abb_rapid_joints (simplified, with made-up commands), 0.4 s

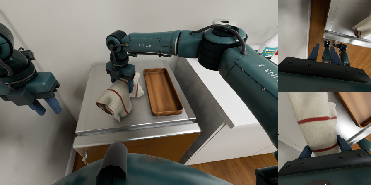R joints 93 7 -101 66 -82 81 -87, 528 -1 959, -2 1 -100, -57 -82 0, 74. L joints 109 58 -99 124 -78 90 -116, 366 217 1051, 0 1 -100, -4 -100 -1, 35. Torso joints 425. Base. Head -9 46. Camera 109 -12 1353, 68 -11 -72, -15 -99 0
T_ROB_R: MoveAbsJ [92.6,6.8,-101.1,66.0,-81.8,81.4,-86.9], v10, fine, tool0;
T_ROB_R: g_MoveTo 73.8;
T_ROB_L: MoveAbsJ [108.6,57.7,-99.1,124.2,-78.5,90.4,-116.5], v10, fine, tool0;
T_ROB_L: g_MoveTo 34.9;
Set_torso [424.7];
Set_base [0.0,0.0,0.0];
Set_head [-8.8,46.1];

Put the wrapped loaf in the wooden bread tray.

T_ROB_R: MoveAbsJ [91.0,9.0,-100.4,61.0,-83.2,81.9,-121.0], v150, fine, tool0;
T_ROB_R: g_MoveTo 71.4;
Set_base [0.0,-0.2,0.0];
Set_head [-8.6,46.1];
